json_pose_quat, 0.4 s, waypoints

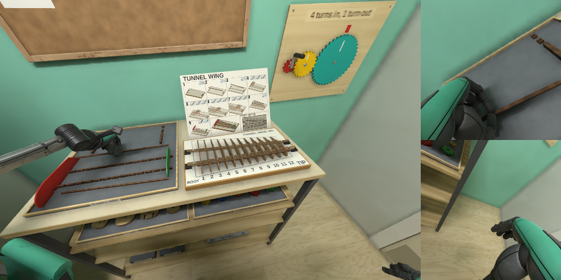R 301 -432 711, 0 0 -100, 100 0 0, 96, tips 15 -12 123, 21 106 124, 4 106 125, -13 107 122, -28 104 102. L 472 532 875, 14 1 -99, -82 -56 -12, 0, tips 18 -37 107, 19 -53 108, 7 -45 64, -10 -42 58, -21 -41 52. Base. Head 15 30. Camera 155 24 1280, 74 23 -63, 26 -96 -4
{"right": {"position": [0.301, -0.432, 0.711], "rotation": [0.002, 0.707, 0.707, 0.000], "gripper": 0.096, "thumb": [0.015, -0.012, 0.123], "index": [0.021, 0.106, 0.124], "middle": [0.004, 0.106, 0.125], "ring": [-0.013, 0.107, 0.122], "little": [-0.028, 0.104, 0.102]}, "left": {"position": [0.472, 0.532, 0.875], "rotation": [0.036, -0.881, 0.467, -0.061], "gripper": 0.000, "thumb": [0.018, -0.037, 0.107], "index": [0.019, -0.053, 0.108], "middle": [0.007, -0.045, 0.064], "ring": [-0.010, -0.042, 0.058], "little": [-0.021, -0.041, 0.052]}, "base": [0.000, 0.000, 0.000], "head": [0.270, 0.531]}

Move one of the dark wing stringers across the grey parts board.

{"left": {"position": [0.472, 0.532, 0.871], "rotation": [0.025, -0.874, 0.480, -0.074], "thumb": [0.017, -0.040, 0.104], "index": [0.019, -0.049, 0.106], "ring": [-0.011, -0.042, 0.058], "little": [-0.021, -0.040, 0.053]}}
